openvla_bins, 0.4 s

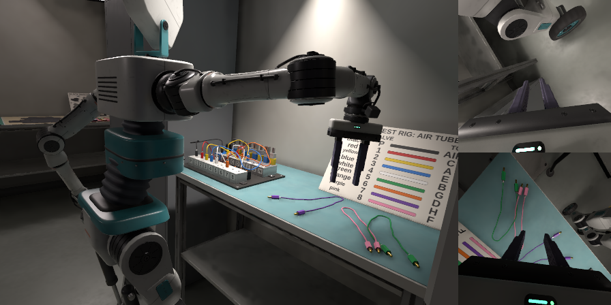R 329 76 772, -11 98 18, -98 -13 15, 50. L -532 401 1282, 45 82 36, -85 52 -12, 30. Base. Camera 1207, 5 -98 -21

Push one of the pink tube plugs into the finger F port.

132 142 90 72 123 123 101 128 128 128 128 128 128 59 128 128 128
